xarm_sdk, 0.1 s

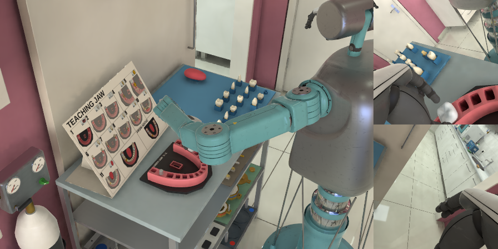R 400 -330 272, 0 0 -100, 98 -20 0, 96, tips 15 -12 123, 21 106 124, 4 106 125. L 391 377 76, 1 1 -100, -5 100 1, 23, tips 15 -20 124, 15 -72 125, 7 -44 67. Base. Camera -495 1203 1133, 58 -52 -63, -67 -75 1
right.set_servo_cartesian([400.3, -329.7, 271.6, -179.9, 0.0, 78.6])
right.set_gripper_position(850)
right.move_thumb(15.0, -12.0, 123.1)
right.move_index(21.2, 105.6, 124.3)
right.move_middle(4.1, 106.3, 125.3)
left.set_servo_cartesian([391.1, 376.7, 76.4, 179.6, 0.4, -177.2])
left.set_gripper_position(204)
left.move_thumb(14.7, -19.9, 124.1)
left.move_index(15.0, -72.2, 125.5)
left.move_middle(6.6, -43.7, 66.6)
base.move(0.0, 0.0, 0.0)

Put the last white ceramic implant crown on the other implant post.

right.set_servo_cartesian([400.2, -329.7, 271.7, -180.0, 0.0, 78.6])
left.set_servo_cartesian([402.7, 372.2, 103.0, 180.0, 0.7, -174.3])
left.set_gripper_position(258)
left.move_thumb(14.7, -16.7, 124.1)
left.move_index(15.1, -76.6, 125.4)
left.move_middle(6.6, -43.7, 72.8)
base.move(0.0, -0.1, 0.0)
